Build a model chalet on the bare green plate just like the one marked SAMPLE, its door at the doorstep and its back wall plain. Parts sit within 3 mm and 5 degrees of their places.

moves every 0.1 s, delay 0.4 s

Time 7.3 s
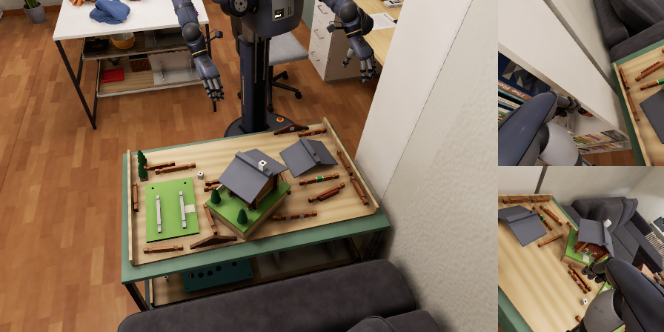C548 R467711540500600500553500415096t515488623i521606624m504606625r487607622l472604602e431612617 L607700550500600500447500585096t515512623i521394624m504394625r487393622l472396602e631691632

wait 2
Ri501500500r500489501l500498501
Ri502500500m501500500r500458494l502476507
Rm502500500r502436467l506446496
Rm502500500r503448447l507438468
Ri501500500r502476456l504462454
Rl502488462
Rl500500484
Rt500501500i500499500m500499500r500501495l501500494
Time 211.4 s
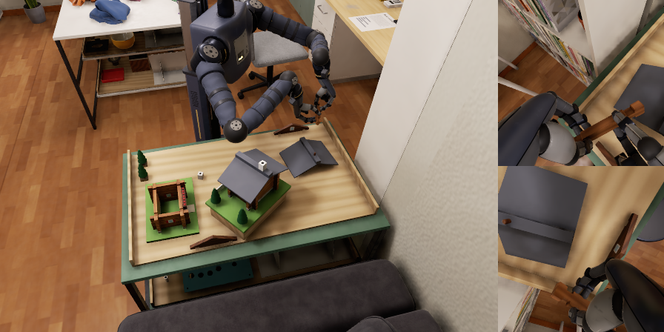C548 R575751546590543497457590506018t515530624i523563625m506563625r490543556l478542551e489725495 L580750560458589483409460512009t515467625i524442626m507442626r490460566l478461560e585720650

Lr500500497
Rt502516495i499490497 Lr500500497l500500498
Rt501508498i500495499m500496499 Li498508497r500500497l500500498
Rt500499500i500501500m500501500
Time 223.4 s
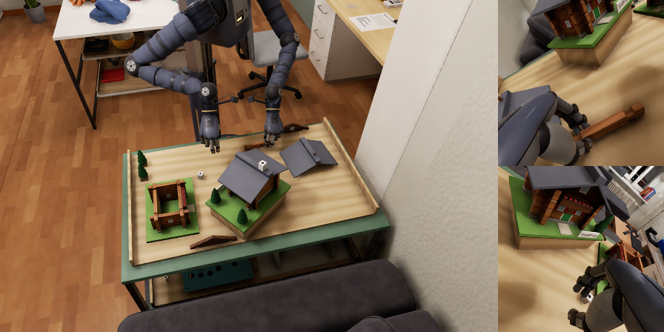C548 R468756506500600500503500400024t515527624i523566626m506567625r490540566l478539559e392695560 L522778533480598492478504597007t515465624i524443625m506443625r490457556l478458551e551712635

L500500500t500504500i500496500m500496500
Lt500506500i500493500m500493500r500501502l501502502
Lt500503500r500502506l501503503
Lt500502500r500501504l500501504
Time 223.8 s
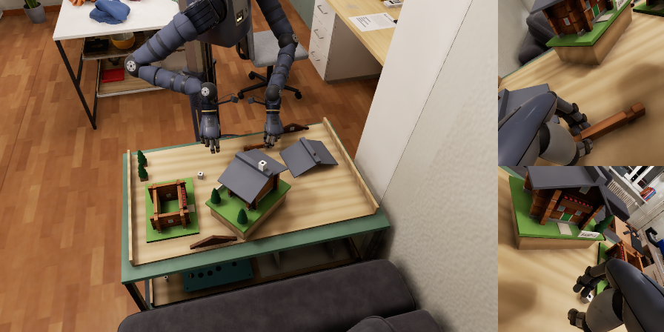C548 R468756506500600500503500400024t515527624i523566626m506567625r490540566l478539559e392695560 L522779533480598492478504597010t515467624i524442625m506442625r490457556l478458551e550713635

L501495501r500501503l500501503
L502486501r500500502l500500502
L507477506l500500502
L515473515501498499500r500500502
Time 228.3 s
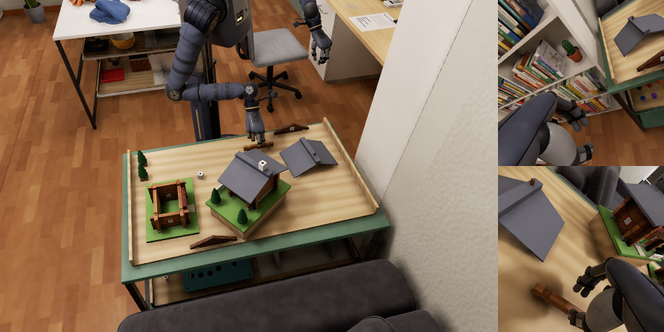C548 R513772531500600500520500402024t515527624i523566626m506567625r490540566l478539559e426724559 L587733629500600500444500583024t515473624i524434625m506434625r490460566l479461560e563666727

R499500499
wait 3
R501501502
R501503504
R500506503
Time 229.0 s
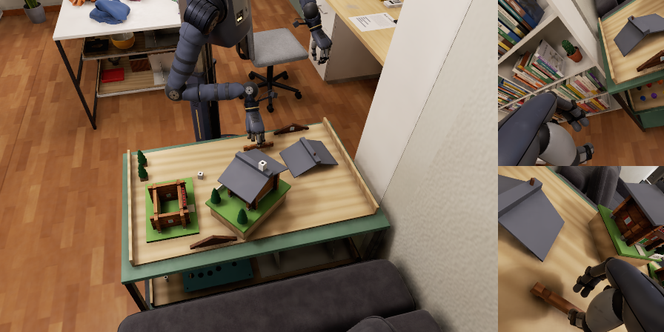C548 R512772530500600500520500402024t515527624i523566626m506567625r490540566l478539559e426724559 L587733629500600500444500583024t515473624i524434625m506434625r490460566l479461560e563666727

R500509501
R500512500
R500514500t500504500i500495500m500496500
R500511500t500505500m500495500
R500507500t500505500i500494500m500495500
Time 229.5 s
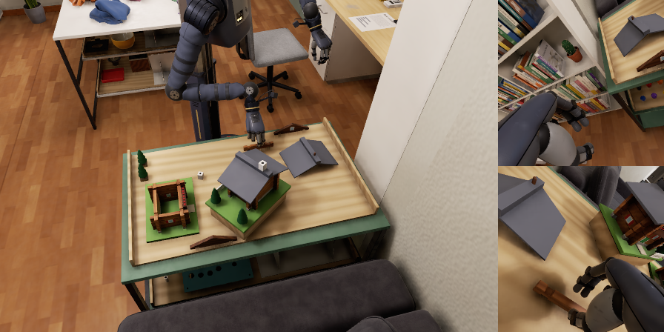C548 R513773531500600500520500402024t515527624i523566626m506567625r490540566l478539559e426724560 L587733629500600500444500583024t515473624i524434625m506434625r490460566l479461560e563666727

R500503500t500504500i500494500m500495500
Rt500504500i500494500m500495500
Rt500504500m500495500
Rt500501499i500498499m500499499
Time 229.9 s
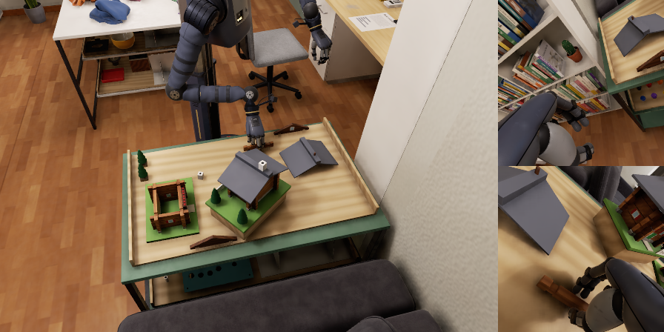C548 R513778531500600500520500402021t515529624i523564626m506565625r490540566l478539559e426724560 L587733628500600500444500583024t515473624i524434625m506434625r490460566l479461560e563666727

R500499500t501507497i499496498m500498498r500500499l501500499
R500492500t501514495i499493497m500495497r500500497l501500497
R499485499t502517494i498492497m500493497e498498495
R495483494r500500497l501500497
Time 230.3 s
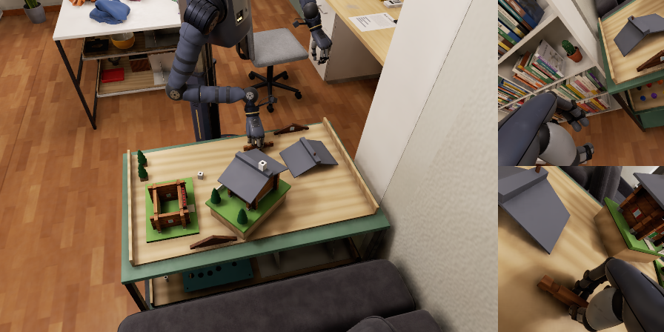C548 R513779531500600500520500402010t515533625i524558626m506558626r490540566l478539559e426724560 L587733629500600500444500583024t515473624i524434625m506434625r490460566l479461560e563666727

R490485487t502515495i498492497r500500497l501500498
R483483476502500501500m499493497l500500498
R475480466503500502500i499491497r500500497l500500498
R469478458505500504500l500500498e477481469
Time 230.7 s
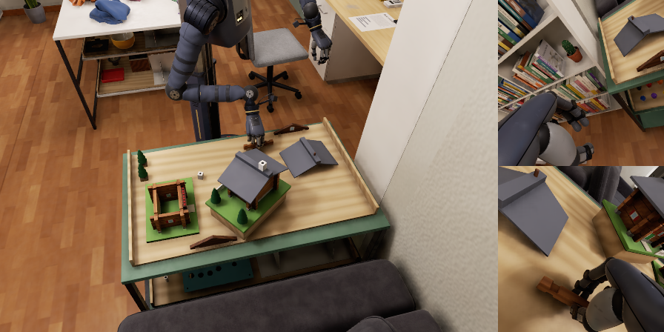C548 R513776531500600500520500402008t515535624i524557625m507558625r490540563l479539557e426724559 L587733629500600500444500583024t515473624i524434625m506434625r490460566l479461560e563666727

R465478454506500505500r500501497l500501498e476477465
R464478451507500505500e477474467
R464479451507500505500e478472471
R463480451506500504500i498492497r499501499l500501499e480471476
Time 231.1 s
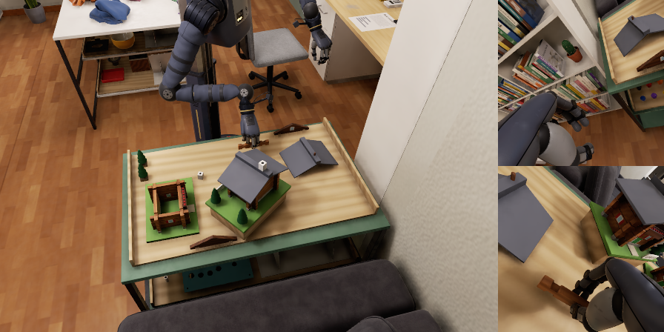C548 R505768522499600502520502402007t515535624i523557625m506558625r491540560l479539555e420720553 L587733629500600500444500583024t515473624i524434625m506434625r490460566l479461560e563666727

R463482451505501504500e480473481
R462484451e482475487
R462486451r500501499l500501499e483477493
R461487451498500500500
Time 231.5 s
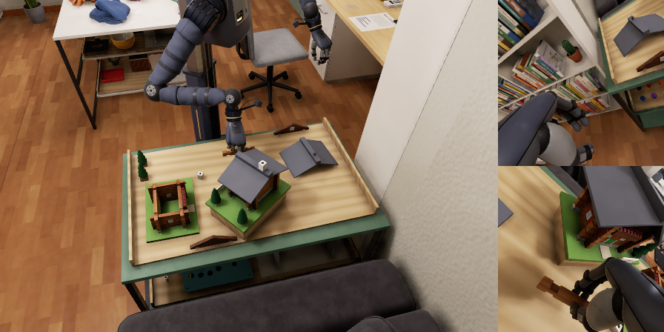C548 R489759502492599512520514403007t515535624i524557625m506558625r491541558l479540553e409709539 L587733628500600500444500583024t515473624i524434625m506434625r490460566l479461560e563666727

R460488451496500499500
R460490451495500497500r500502499
R460492452493500496500
R459495452492501495500e492491504
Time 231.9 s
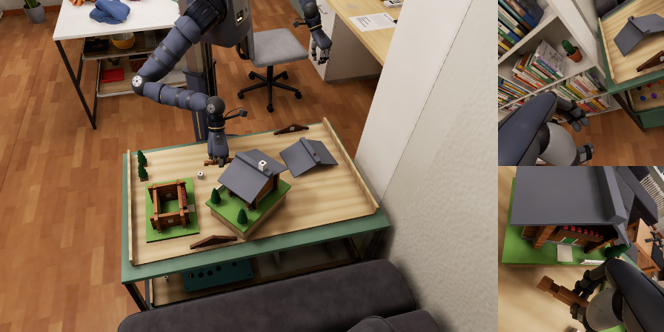C548 R473752481489598517519519404007t515535624i523557625m506558625r490541557l478541552e401698533 L587733628500600500444500583024t515473624i524434625m506434625r490460566l479461560e563666727

R458498452492501495500
R460502453492500496500
R463506456493500497500
R468509462495500498500
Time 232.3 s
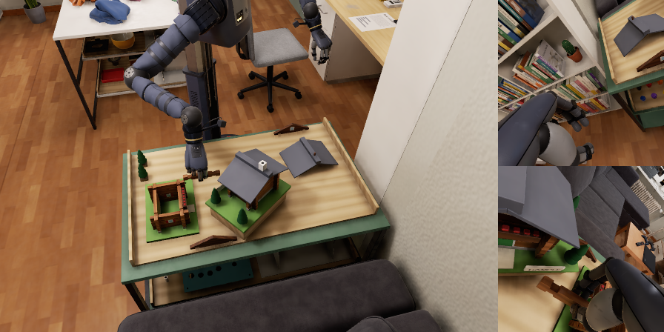C548 R456748459492599511520512403007t515535624i523557625m506558625r490543556l478542551e397692534 L587733629500600500444500583024t515473624i524434625m506434625r490460566l479461560e563666727

R475511470497501499500
R483511479
R490510487499500500500
R496505494
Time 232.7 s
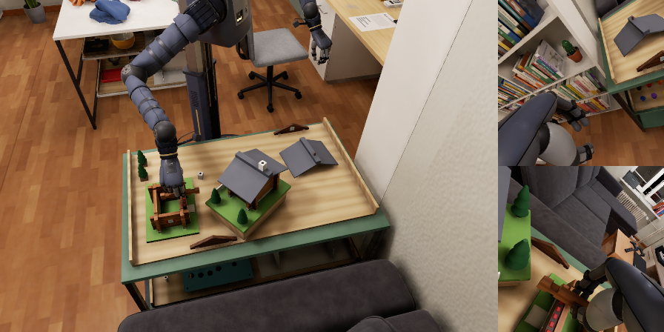C548 R439748439499600500519501402007t515535624i523557625m506558625r490543556l478542551e396690532 L587733629500600500444500583024t515473624i524434625m506434625r490460566l479461560e563666727

hold
hold
hold
hold
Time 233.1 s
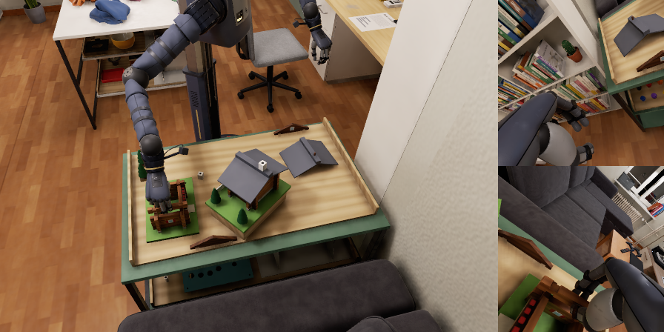C548 R430753429500600498519498402007t515535624i523557625m506558625r490543556l478542551e399689527 L587733628500600500444500583024t515473624i524434625m506434625r490460566l479461560e563666727

R500501501
hold
hold
hold
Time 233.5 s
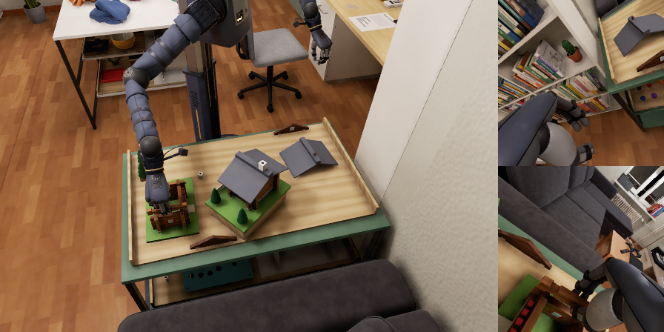C548 R430753428500600497519497402007t515535624i523557625m506558625r490543556l478542551e399689527 L587733629500600500444500583024t515473624i524434625m506434625r490460566l479461560e563666727

R500501501500502498500
R499503502500503497500
R499505502
R499506501
R500508500
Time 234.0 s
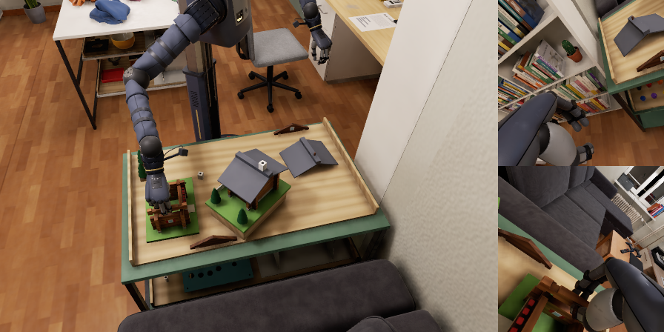C548 R430753429500600497519497402007t515535624i523557625m506558625r490543556l478542551e399690527 L587733628500600500444500583024t515473624i524434625m506434625r490460566l479461560e563666727

R500508500
R500507499
R500505499
R500502500
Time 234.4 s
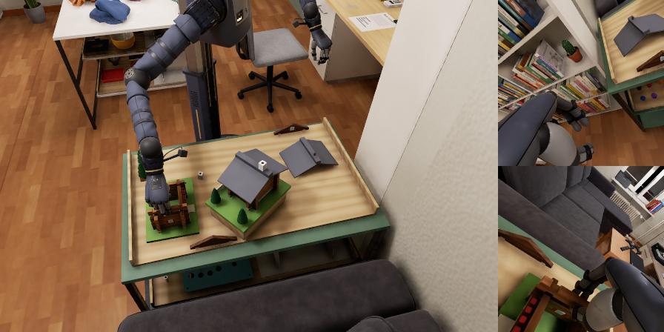C548 R430755429503600497516497401007t515535624i523557625m506558625r490543556l478542551e399691528 L587733629500600500444500583024t515473624i524434625m506434625r490460566l479461560e563666727

R500500500
hold
hold
hold
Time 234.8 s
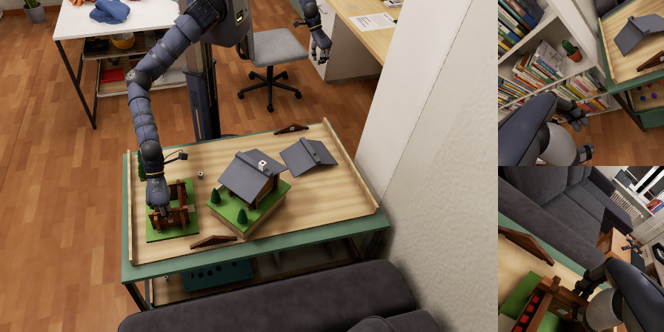C548 R430758429503600498516497401007t515535624i523557625m506558625r490543556l478542551e400692528 L587733628500600500444500583024t515473624i524434625m506434625r490460566l479461560e563666727

hold
hold
R500499500
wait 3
Rt501508498i499495499m500497499
R500499500t499500500i500499500m500499500
R500498500t500499500i500502500m500501500
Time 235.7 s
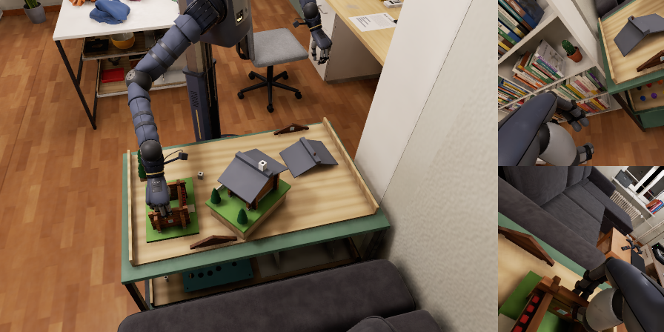C548 R430758429503600497516497401007t515535624i523557625m506558625r490543556l478542551e400692528 L587733628500600500444500583024t515473624i524434625m506434625r490460566l479461560e563666727

Rt500498500i500503500m500503500
R500499500t500497500i500504500m500504500
R500498500t500494500i500507500m500506500r500499502l500499501
R500494500m500505500r500496504l500500503
R501490500t500497500m500504500r500499505l500499503
R506486498i500502500r500499503l501498506
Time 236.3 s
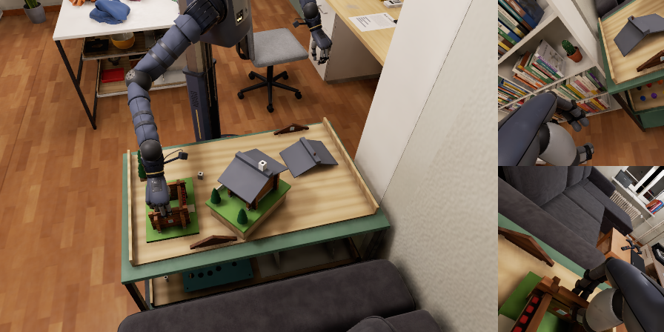C548 R430758429503600497516497401012t515533624i523559626m506560625r490543556l478542551e400692528 L587733628500600500444500583024t515473624i524434625m506434625r490460566l479461560e563666727

R514484496r500501505e500493493
R526486491500500499500l500500503
R535491486501499497500l500500502
R542503481501498495500r500500502
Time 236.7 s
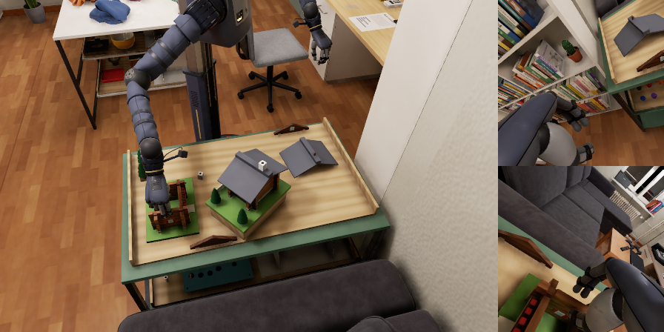C548 R430755429503600497516497401023t515527624i523565626m506566625r490541560l478541554e399691528 L587733628500600500444500583024t515473624i524434625m506434625r490460566l479461560e563666727

R545516478502498493500
R544524477504498491500r500499501l501500501
R540526478504498490500r500499501
R533523482503499493500
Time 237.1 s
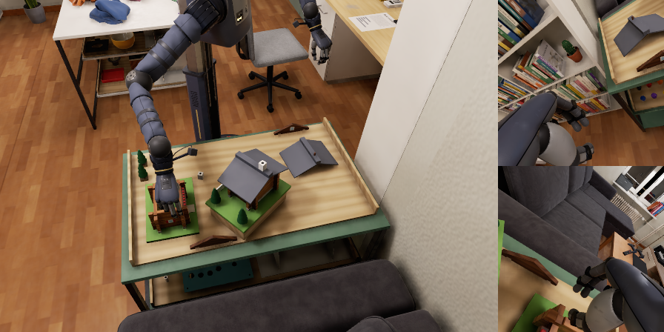C548 R442750424506600498517497402024t515527624i523566626m506566625r490542564l478540558e402690523 L587733629500600500444500583024t515473624i524434625m506434625r490460566l479461560e563666727

R527519486501499496500
R520514490
R514511494
R507505497
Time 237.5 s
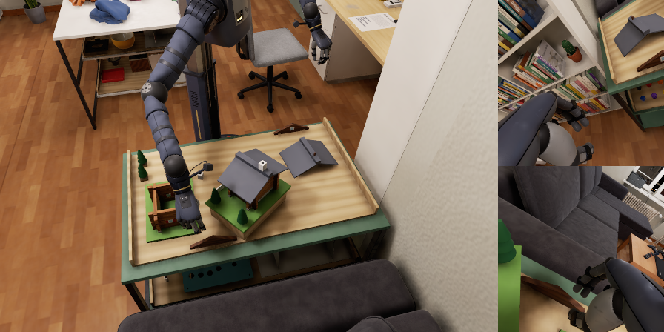C548 R459759416517599503520500402024t515527624i523566626m506566625r490541566l479539559e417693510 L587733628500600500444500583024t515473624i524434625m506434625r490460566l479461560e563666727

hold
hold
hold
R499508501
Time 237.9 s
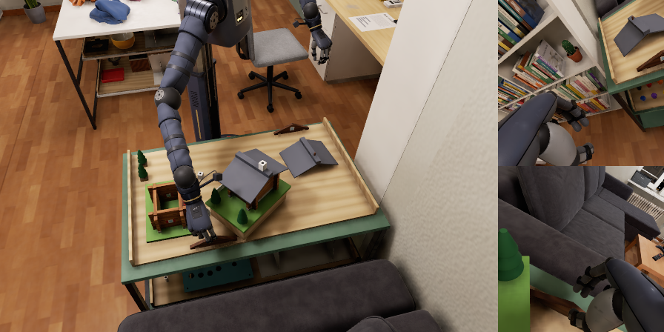C548 R469766411520598505521500402024t515527624i523566626m506566625r490540566l479539560e430696505 L587733628500600500444500583024t515473624i524434625m506434625r490460566l479461560e563666727

R499515501
R499518501500501500500
R500517500t500503500i500495500m500496500
R500514500t500504500i500494500m500495500
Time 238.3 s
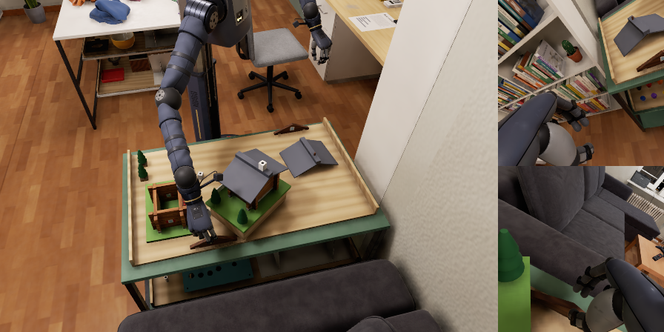C548 R469766410520598504521500402024t515527624i523566626m506566625r490540566l479539560e430697505 L587733629500600500444500583024t515473624i524434625m506434625r490460566l479461560e563666727

R500508500t500504500i500494500
R499503500t500504500i500494499m500495500
Rt500503500i500495499m500495500
R500500500t500503500i500496500m500495500
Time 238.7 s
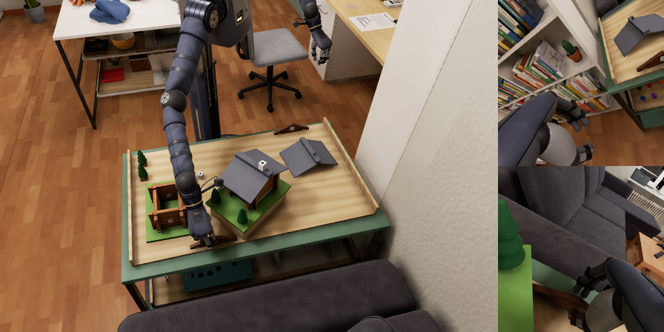C548 R469773411520598504520500402021t515529624i524564626m506564625r490540566l479539560e435699505 L587733628500600500444500583024t515473624i524434625m506434625r490460566l479461560e563666727

Rt501500500i500501500m500500499
R500499500t501506498i499498499m500498499r500500499l500500499
R500492500t501513496i499495498m500496498r500500497l500500497
R499484500t501516494i499492497m499493497
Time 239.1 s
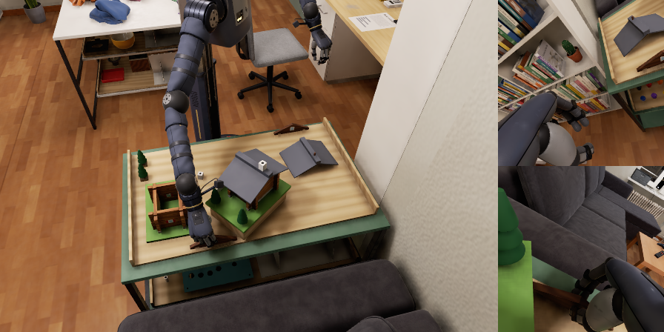C548 R469775411520598504520500402011t515532624i524558625m506559625r490540566l479539560e436700505 L587733628500600500444500583024t515473624i524434625m506434625r490460566l479461560e563666727

R493478501500504500500t501514495i499492497r500500497
R485475502500510500500t501514496i498491497m499492497r500500497l501500498
R476469503499516500500l501501498
R470462504498522500500r500500497l501501498
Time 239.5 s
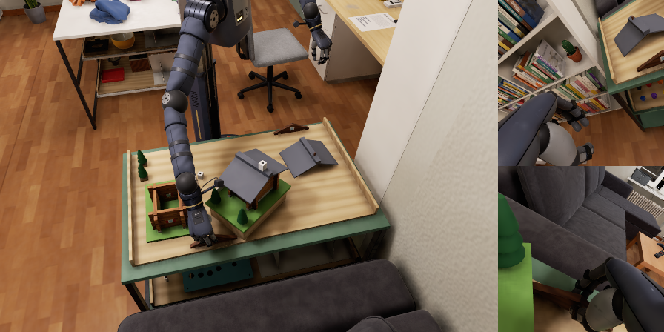C548 R469773411520598504520500402008t515535624i524558625m506558625r490540564l479540558e435699505 L587733628500600500444500583024t515473624i524434625m506434625r490460566l479461560e563666727

R467460506496527501500t502515495r500500497l500500498
R465461509496530502500
R466466512496531503500r499501497l500500498
R467473515497531503500
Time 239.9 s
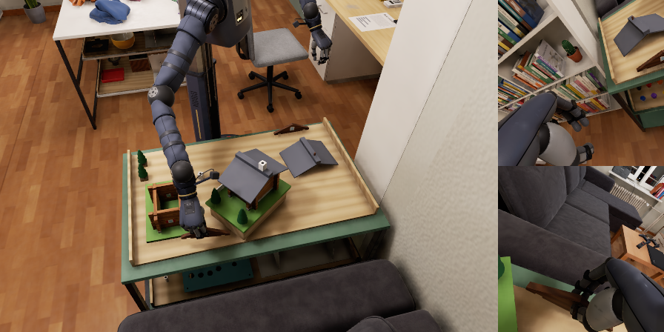C548 R461761411520598499502499400007t515535624i523557625m506557625r491540561l479540555e423696508 L587733628500600500444500583024t515473624i524434625m506434625r490460566l479461560e563666727

R469481518499531502500
R469486521500532500500r500501499l500501499
R469491524501532498500e500510510
R469495527502531497500e500509510
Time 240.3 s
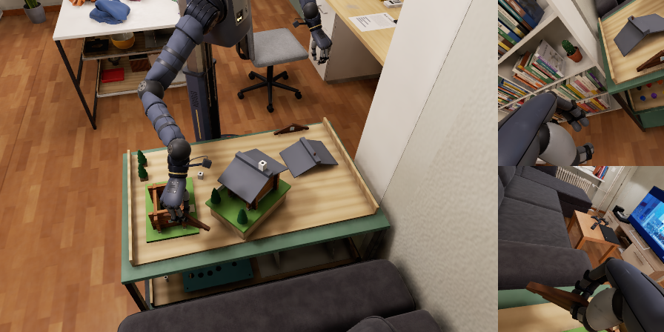C548 R448746415515598487465493407007t515535624i523557625m506557625r490540558l479540553e413696516 L587733629500600500444500583024t515473624i524434625m506434625r490460566l479461560e563666727

R468501530502530496500t501515495r500502499l500501499e500511513
R468506531502528496500e501513515
R471512529502524497500e502512515
R477515525501520499500e502511514
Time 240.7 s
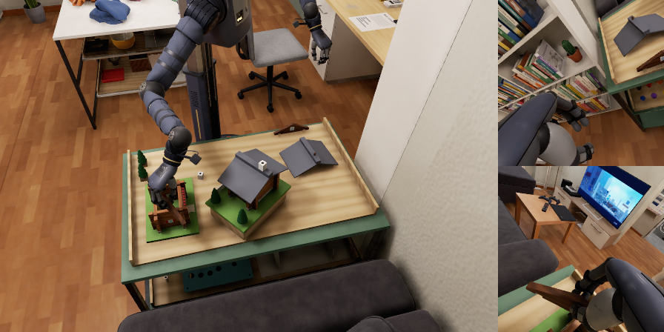C548 R434739423507598480427491433007t515535624i523557625m506557625r490542557l478541552e412700522 L587733628500600500444500583024t515473624i524434625m506434625r490460566l479461560e563666727

R484516518501513500500
R491513512501506500500
R496508506
hold
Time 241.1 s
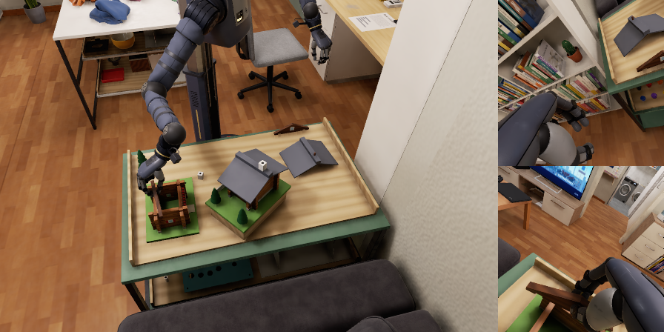C548 R419741437503598479404497471007t515535624i523557625m506557625r490543556l478542551e412705529 L587733629500600500444500583024t515473624i524434625m506434625r490460566l479461560e563666727

hold
hold
R500501501501502499500
R500503502502504499500
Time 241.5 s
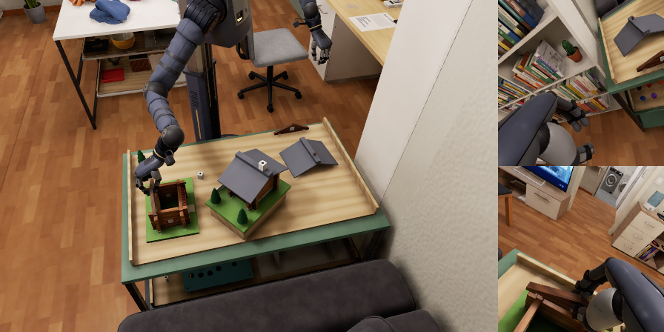C548 R416745441501598479402497479007t515535624i523557625m506557625r490543556l478542551e412708533 L587733628500600500444500583024t515473624i524434625m506434625r490460566l479461560e563666727

R500505501
R500507500
R500508500
R500508500
R500507500
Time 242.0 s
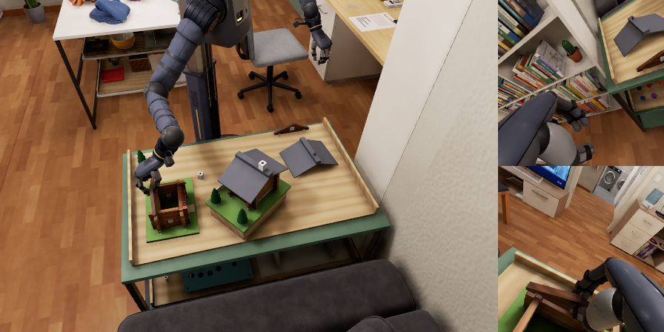C548 R415746442501598481402498482007t515535624i523557625m506557625r490543556l478542551e413708532 L587733629500600500444500583024t515473624i524434625m506434625r490460566l479461560e563666727

R500505500
hold
R500501500
hold
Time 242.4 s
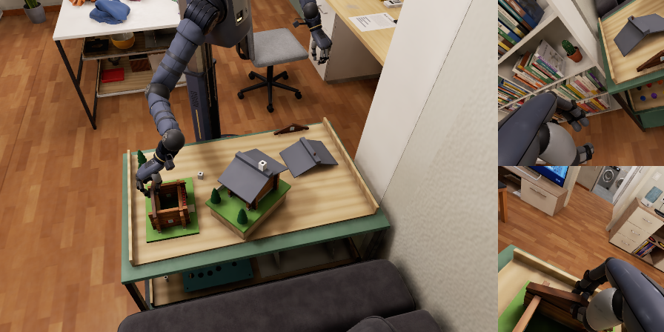C548 R416749442501598481402498482007t514535624i523557625m506557625r490543556l478542551e414709532 L587733628500600500444500583024t515473624i524434625m506434625r490460566l479461560e563666727

hold
R501499500t501511497i499494498m500495498
Rt500504499i500498499m500498499
R501498500t500499500i500501500m500501500
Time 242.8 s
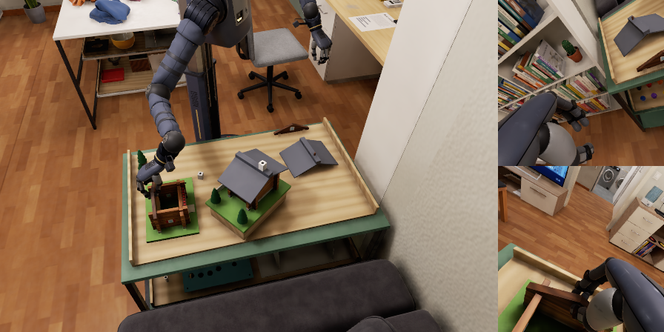C548 R415751442501598481402498482007t514535624i523557625m506557625r490543556l478542551e414709532 L587733629500600500444500583024t515473624i524434625m506434625r490460566l479461560e563666727

Rt500498500i500502500m500502500
R500498500t500497500i500503500m500503500
R500497500t500496500i500504500m500504500
R500493501t501495500i500507500m500507500r500498504l501498502
R501487501l500499503
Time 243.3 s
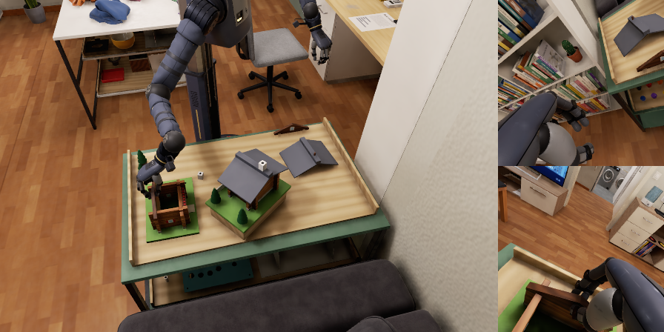C548 R416751442501598481402498482009t514534624i523557625m506557625r490543556l478542551e414709532 L587733628500600500444500583024t515473624i524434625m506434625r490460566l479461560e563666727

R507481503r500498507l501498506e497495497
R516478507r500500504l500499503e498496497
R530482515499497500500r500500502
R543488523499493500500r500500502l500500502
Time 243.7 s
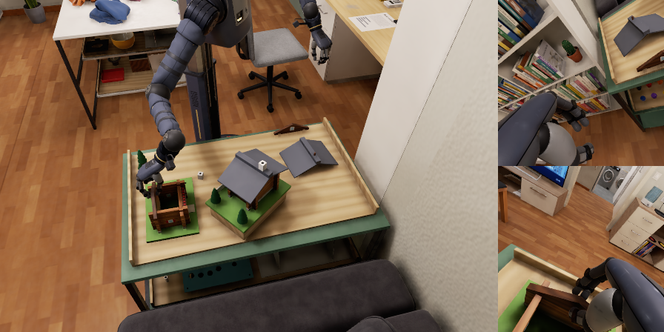C548 R416749442501598481402498482018t514529624i523562625m506563625r490543556l478542551e414709532 L587733628500600500444500583024t515473624i524434625m506434625r490460566l479461560e563666727

R551495529499490500500m501500500
R554501533499489500500e504510512
R554505535498488500500r500500502l500500502e503509513
R554507537498487500500e505509513
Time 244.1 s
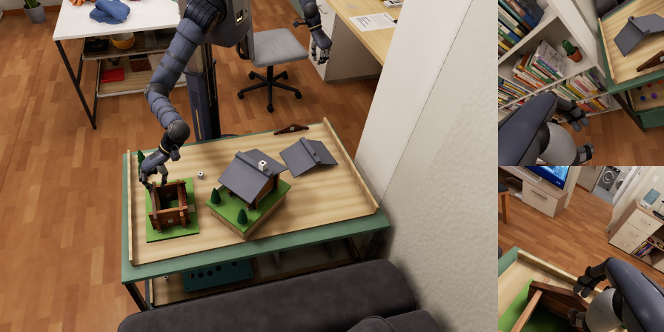C548 R423741445502598480402498481024t515527624i523566625m506566625r490541562l478540556e414709532 L587733628500600500444500583024t515473624i524434625m506434625r490460566l479461560e563666727

R554508538497486500500e506509512
R553509539497485500500r500499501l501499501e507508510
R551508540497485500500e507508508
R550508542497485500500e509508507
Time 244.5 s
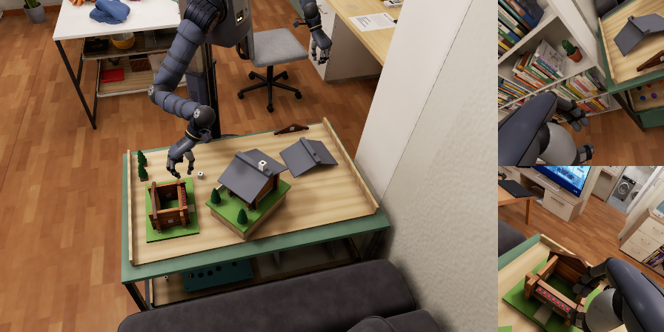C548 R446740458504597478406496465024t515527624i523566625m507566625r490541564l478540558e416713537 L587733629500600500444500583024t515473624i524434625m506434625r490460566l479461560e563666727

R549508543497484500500e510508506
R547507544497484500500e512509509
R546507545497483499500e518516525
R545508545497482498500e523522545
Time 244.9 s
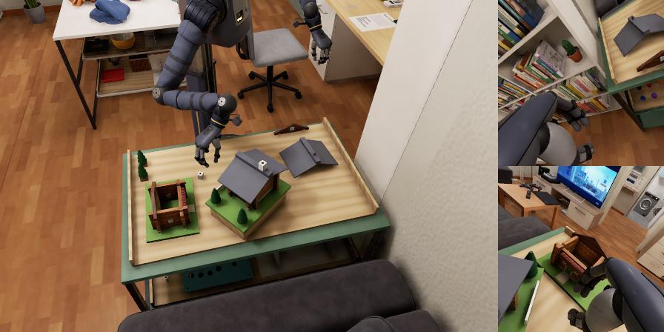C548 R466743473508597475414494449024t515527624i523566625m507566625r490540566l479539560e418716541 L587733629500600500444500583024t515473624i524434625m506434625r490460566l479461560e563666727

R545507546498482498500e522519550
R544507547499482498500e516510535
R543508546499481497500e509504517
R542510545501480497500e507503509
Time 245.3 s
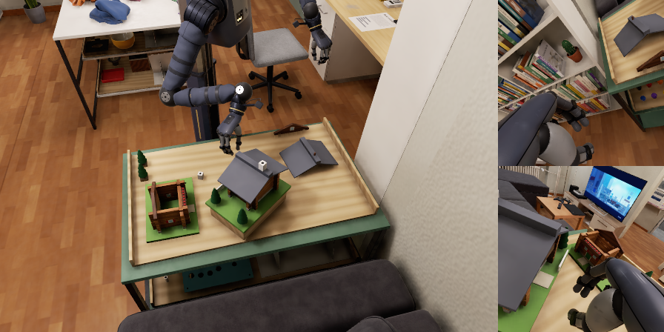C548 R489746493514595472431490429024t515527624i523566625m507566625r490540566l479539560e425721547 L587733628500600500444500583024t515473624i524434625m506434625r490460566l479461560e563666727

R542512545502480496500e509503504
R542513546503480496500e510503490
R542515546504479497500e512503486
R541517544504478497500e514503492
